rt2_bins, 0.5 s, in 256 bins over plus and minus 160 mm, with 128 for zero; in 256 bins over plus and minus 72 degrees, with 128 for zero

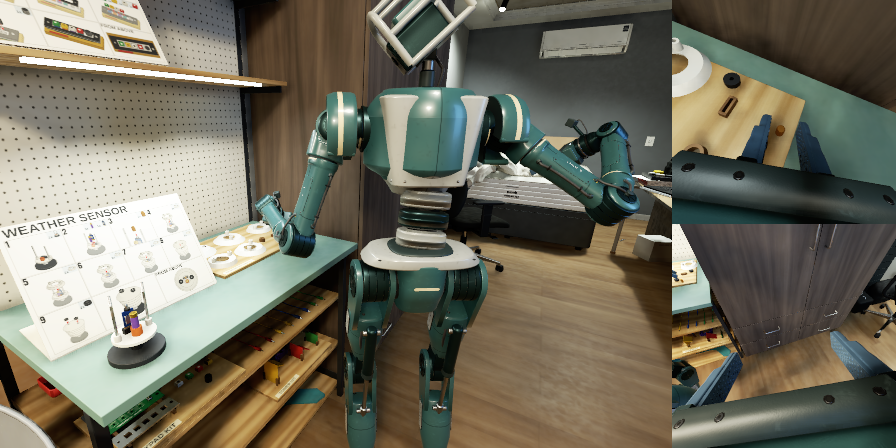R 265 -489 342, 70 48 -53, 66 -72 22, 110. L 424 388 65, 71 -28 -65, -37 -93 0, 32. Base. Camera -868 270 504, 95 -5 -31, -5 -100 1

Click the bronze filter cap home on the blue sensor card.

0 128 128 128 128 128 128 0 131 126 117 128 128 128 181 128 128 128
